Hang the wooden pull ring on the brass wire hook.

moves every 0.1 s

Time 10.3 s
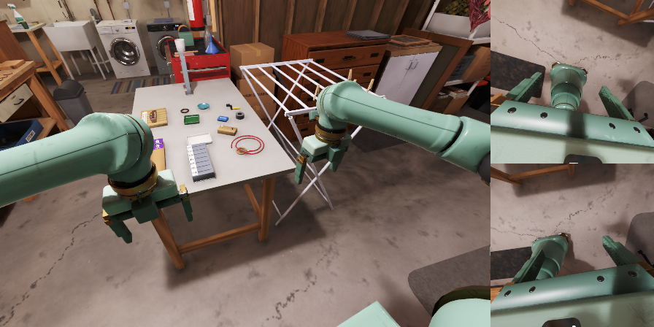C542 R551605355500600501591500542110e611555312 L460597308501600499591500541110e400547266

hold
hold
B502500498
B504501496
R500500500 L500500500 B506502494
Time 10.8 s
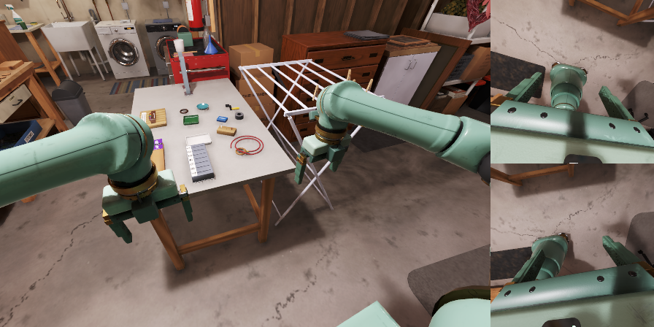C542 R551605355499600501591500542110e611555313 L460597308501600499591500541110e400547266

B507502492
B509502491
B511502489
B513503486
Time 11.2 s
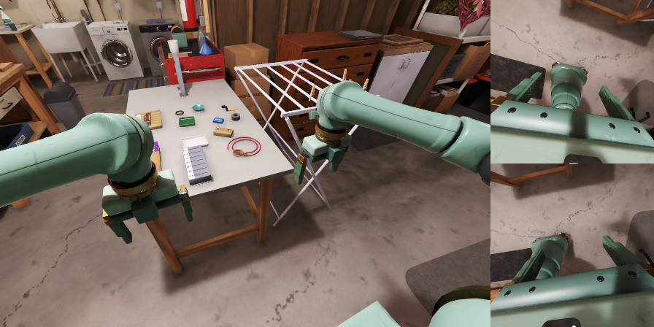C542 R551605355499600501591500541110e611555313 L460597308501600499591500541110e400547266

B514503485
B515503484
B517504481
B519505480
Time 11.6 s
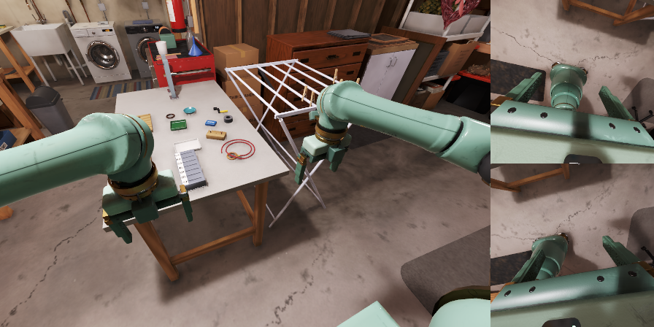C542 R551605355499600501591500541110e611555313 L460597308501600499591500541110e400547266

B521505479
B522504477
B523505476
B524505475
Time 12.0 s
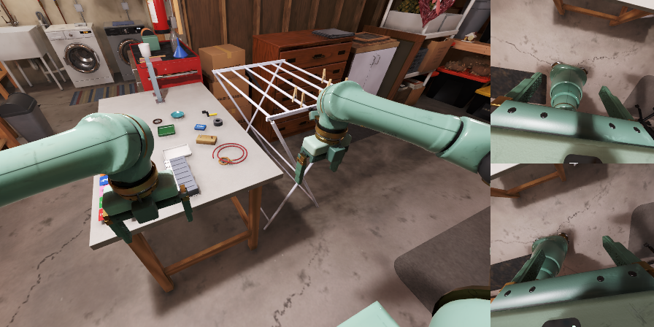C542 R551605354499600500591500541110e611555312 L460597307501600499591500541110e400547266

B525505473
B525506473
B527506472
B528506471
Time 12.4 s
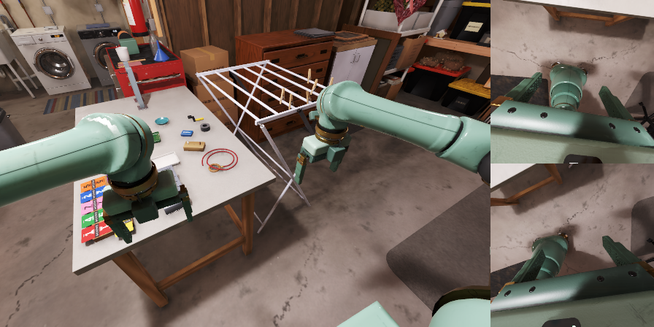C542 R551605355499600501591500541110e611555313 L460597308501600499591500541110e400547267

B528506471
B529506470
B529506470
B529506470
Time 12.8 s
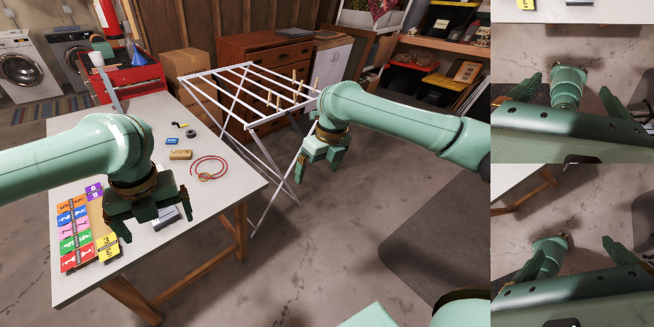C542 R551605354499600500591500541110e611555312 L460597307501600499591500541110e400547266

B530506469
B529506469
B529506469
B529506470
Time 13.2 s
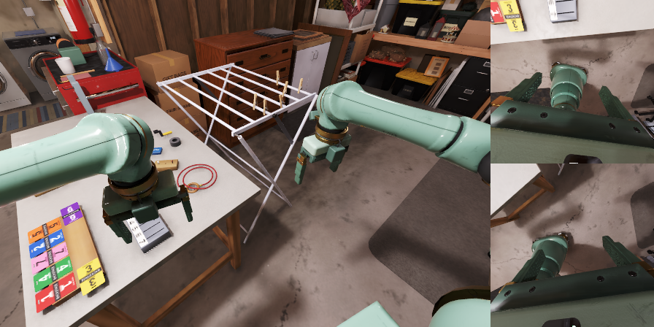C542 R551605354499600500591500541110e611555312 L460597307501600499591500541110e400547266

B529506470
B528506470
B528506471
B527506472
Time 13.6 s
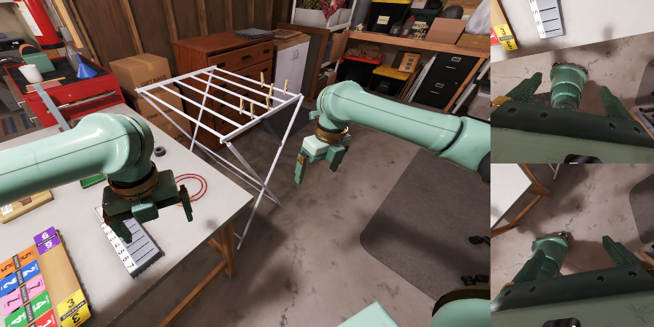C542 R551605354499600500591500541110e611555312 L460597307501600499591500541110e400547266

B527506472
B525505473
B524505474
B524505475
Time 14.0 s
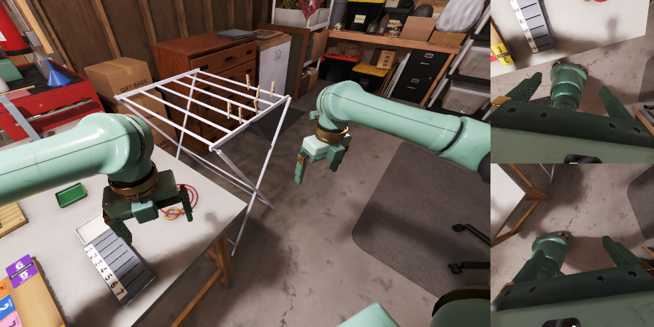C542 R551605354499600500591500541110e611555312 L460597307501600499591500541110e400547266

B522505477
B521505478
B520505479
B518504481
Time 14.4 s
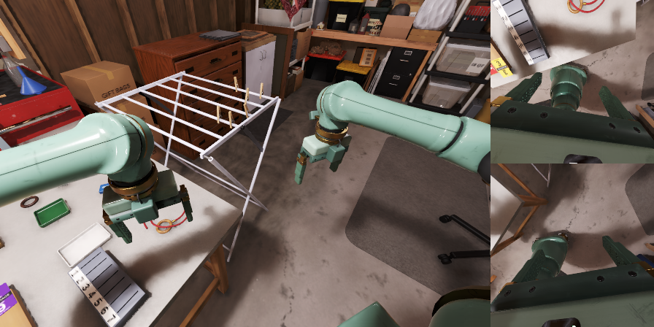C542 R551605354499600500591500541110e611555312 L460597307501600499591500541110e400547266

B517503483
B515503484
B513503486
R500499499 B512503488
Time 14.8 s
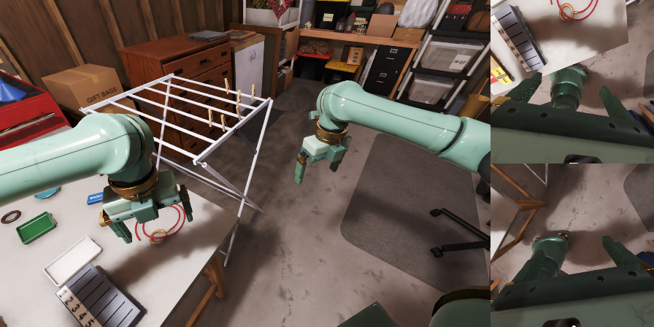C542 R551605354499600500591500541110e611555312 L460597307501600499591500541110e400547266

B510503489
B508502491
B507501493
B505501496
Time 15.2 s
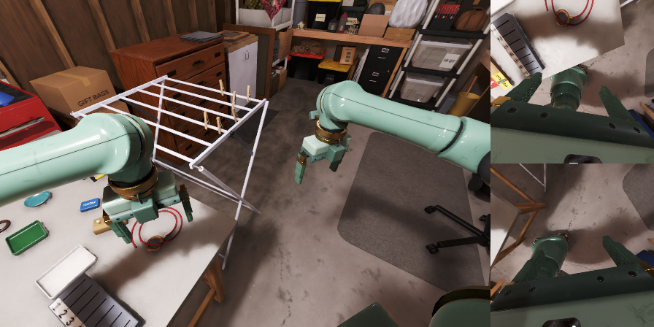C542 R551605355500600500591500541110e611555312 L460597308501600499591500541110e400547266

B503501498
hold
hold
hold
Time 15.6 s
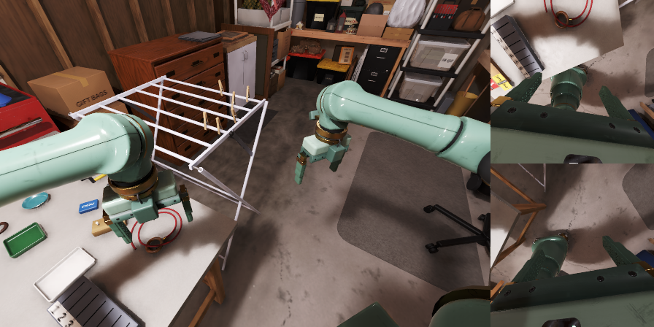C542 R551605355500600500591500541110e611555312 L460597308501600499591500541110e400547266

hold
hold
L491510507500493500495
L481520515500485500490
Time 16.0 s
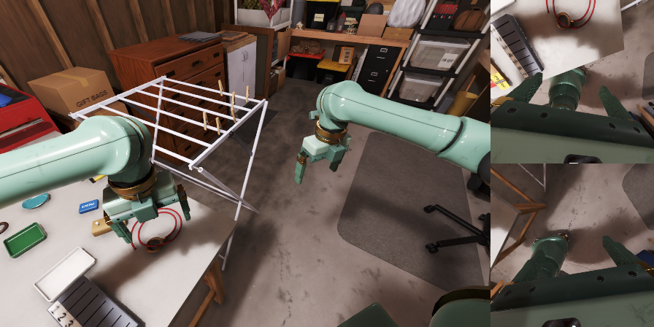C542 R551605355499600501591500541110e611555313 L457600310501600499588500548100e400548266

L474528521500479500500
L472532523500475500494
L471536524501472501500
L471537523501470501495
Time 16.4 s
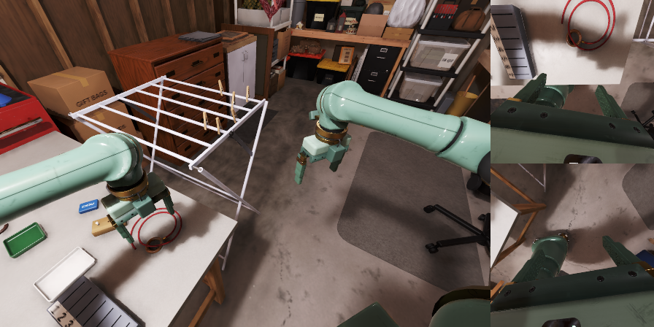C542 R551605355499600501591500541110e611555312 L446615320501600499563500577089e399555264

L472539522501467501500
L474539521501466501495
L476540519501464501500
L480539516501463501495
